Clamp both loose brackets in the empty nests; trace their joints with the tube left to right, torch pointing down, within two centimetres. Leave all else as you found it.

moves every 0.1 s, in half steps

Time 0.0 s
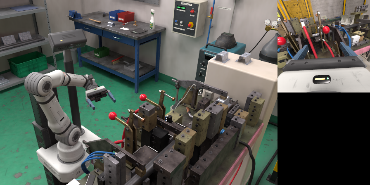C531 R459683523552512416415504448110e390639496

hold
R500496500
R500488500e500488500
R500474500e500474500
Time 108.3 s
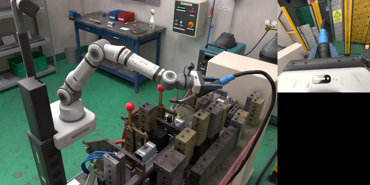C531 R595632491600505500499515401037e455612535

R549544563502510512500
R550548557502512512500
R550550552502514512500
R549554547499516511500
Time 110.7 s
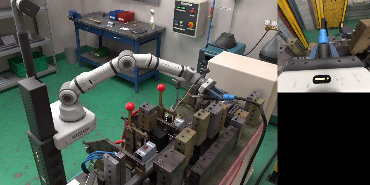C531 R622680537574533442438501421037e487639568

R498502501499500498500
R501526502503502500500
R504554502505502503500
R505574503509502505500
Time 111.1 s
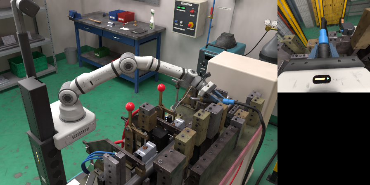C531 R623689537572539443437502422037e488643568

R503584503512504508500
R503582503512504508500
R501580504511502507500
R500574503511502507500
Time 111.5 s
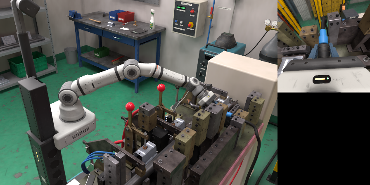C531 R623709538567550446435506424037e493652567

R497570503509502508500
R497568503509502508500
R500562503509502505500
R500552503511502504500
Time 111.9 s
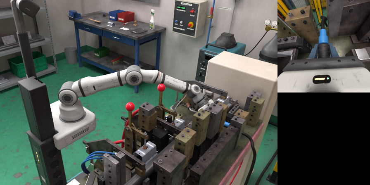C531 R624724538563559449433508426037e497661567

R498546501513500503500
R497544503514498504500
R497536503511500504500
R497526503507500502500
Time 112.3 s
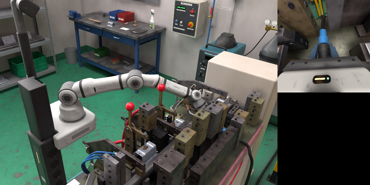C531 R624734538561565455432512427037e498668565

R498516501
R496516501
R496510501
R494502502
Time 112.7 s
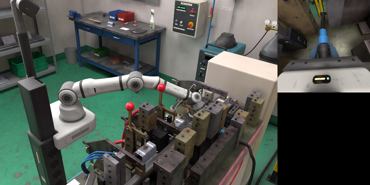C531 R624737538561565455433513427037e499670565

hold
hold
hold
R496492501496500495500
hold
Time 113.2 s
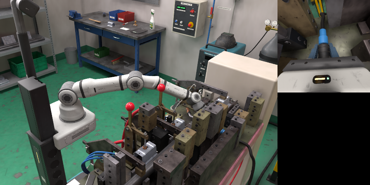C531 R624737538562564455433514427037e499669565

hold
R498496501
R500500500501500504515
hold
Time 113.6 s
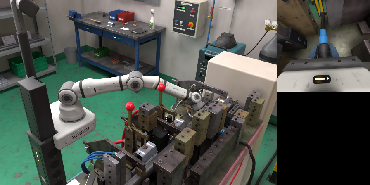C531 R624737538561565455433514427043e499670565

hold
hold
R498502501
R495490504503500503500
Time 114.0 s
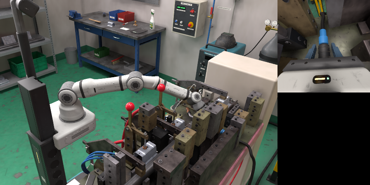C531 R624737538561566455432513427052e499670565

R492474506504500505500
R486456511
R477448516501500502500
R471432524
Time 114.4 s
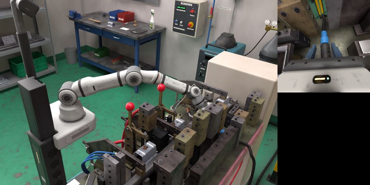C531 R620728541560567456432513427052e497662566

R463420528
R465410529
R466406528
R468406527
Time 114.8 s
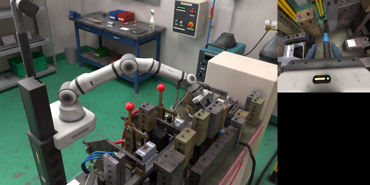C531 R614711547560567456432513427052e490645569

R466406525
R468406524
R469404525
R470406527
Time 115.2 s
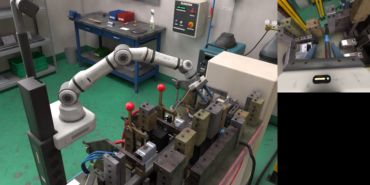C531 R607689553560567456432513428052e481632571

R468406527
R469408525
R471412524
R477428519
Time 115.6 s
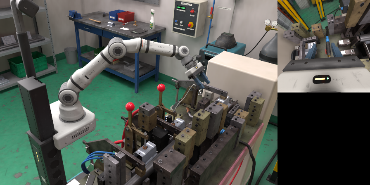C531 R600671558560567456432513428052e474623573

R485448513
R492472506
R497490503
hold
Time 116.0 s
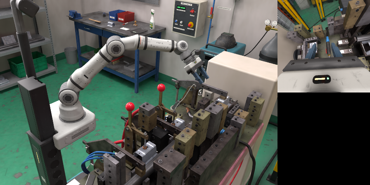C531 R599665559560567456432513428052e471621574

hold
hold
hold
hold
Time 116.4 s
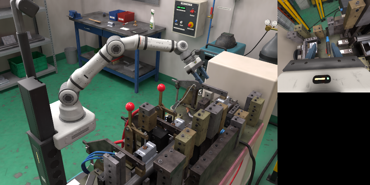C531 R599665559560567456432513428052e471621574

hold
hold
hold
hold
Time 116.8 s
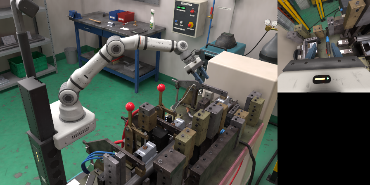C531 R599665559560567456432513428052e471621574

done
